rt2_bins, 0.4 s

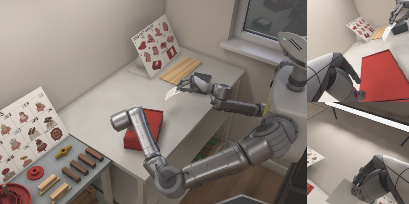R 586 -243 174, 86 15 -50, 48 11 87, 0, tips 18 44 133, 25 56 135, 6 57 135, -11 51 131. L 707 121 151, -5 -23 -97, -53 83 -17, 9, tips 16 -32 134, 17 -68 136, 7 -47 81, -11 -44 72. Base. Camera 164 1114 1257, 30 -70 -64, -92 -40 1

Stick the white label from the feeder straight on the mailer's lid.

0 164 200 128 126 128 132 254 127 128 128 128 128 128 128 128 128 128 128 128 128 128 128 128 128 128 233 128 128 128 128 128 128 128 128 128 128 128 128 128 128 128
